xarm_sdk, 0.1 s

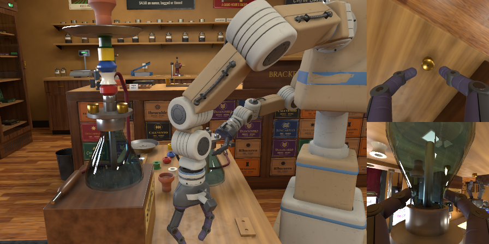R 403 140 121, 30 83 -46, -94 34 0, 49, tips 0 -32 146, 0 33 147. L 258 550 50, 0 0 -100, 49 87 0, 35, tips 0 26 146, 0 -26 146. Base. Camera -4 1048 462, 48 -85 -22, -87 -49 -1
right.set_servo_cartesian([402.9, 140.2, 120.7, 179.9, 62.4, -110.2])
right.set_gripper_position(327)
right.move_thumb(0.0, -32.5, 145.6)
right.move_index(0.0, 32.6, 146.7)
left.set_servo_cartesian([258.2, 550.3, 50.1, -179.9, -0.2, 150.4])
left.set_gripper_position(237)
left.move_thumb(0.0, 26.1, 145.7)
left.move_index(0.0, -25.7, 146.4)
base.move(0.0, 0.0, 0.0)

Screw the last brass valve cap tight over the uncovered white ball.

right.set_servo_cartesian([402.6, 140.1, 117.2, 180.0, 62.3, -110.1])
right.set_gripper_position(227)
right.move_thumb(0.0, -8.7, 138.1)
right.move_index(0.0, -2.1, 135.3)
left.set_servo_cartesian([257.7, 549.3, 26.4, -180.0, 0.0, 150.4])
left.move_thumb(0.0, 26.1, 145.6)
left.move_index(0.0, -25.8, 146.3)
base.move(-0.1, 0.1, 0.0)
